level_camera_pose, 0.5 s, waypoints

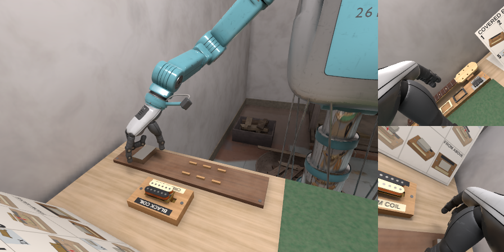R -146 342 477, 0 100 1, -84 0 -54, 57, tips 15 -2 125, 15 96 125, 6 43 74. L 295 -4 180, 0 100 0, 45 0 89, 96, tips 15 12 123, 21 -106 124, 4 -106 125. Base. Camera 414, -3 48 87, 100 7 0
R463586369500600501416500446057t500500500i500500500m500500500 L574499295500600500545500589096t500500500i500500500m500500500 B500500500

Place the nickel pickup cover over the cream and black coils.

R458589384500600501452501412057t500499500
